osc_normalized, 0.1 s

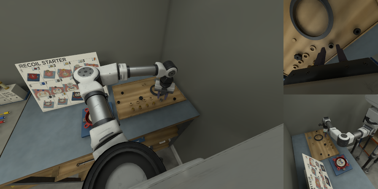R 597 -287 50, 2 -1 -100, -53 -85 0, 34. Base. Camera 243 -25 571, 61 -21 -76, -32 -95 0

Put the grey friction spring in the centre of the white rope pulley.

[0.000, 0.000, -0.022, 0.000, 0.000, 0.000, 0.38, 0.000, 0.000, 0.000]
